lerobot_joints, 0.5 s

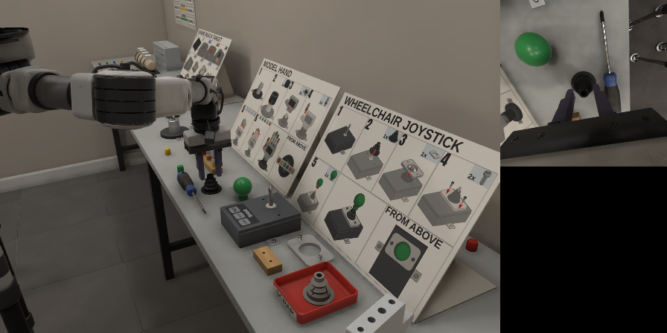R joints 74 94 -102 122 88 -77 -32, 634 -98 50, -1 1 -100, -98 18 1, 35. Torso joints 655. Base. Camera 172 -988 541, 50 75 -43, 82 -57 -4
{"j1.pos": 73.7, "j2.pos": 94.4, "j3.pos": -102.5, "j4.pos": 121.7, "j5.pos": 87.8, "j6.pos": -76.9, "j7.pos": -32.1, "grip.pos": 32, "t1.pos": 655.1, "forward.pos": 0.0, "left.pos": 0.0, "turn_left.pos": 0.0}

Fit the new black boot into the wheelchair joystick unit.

{"j1.pos": 73.5, "j2.pos": 94.5, "j3.pos": -102.6, "j4.pos": 121.7, "j5.pos": 87.6, "j6.pos": -77.0, "j7.pos": -31.8, "grip.pos": 25, "t1.pos": 655.1, "forward.pos": 0.0, "left.pos": 0.0, "turn_left.pos": 0.0}
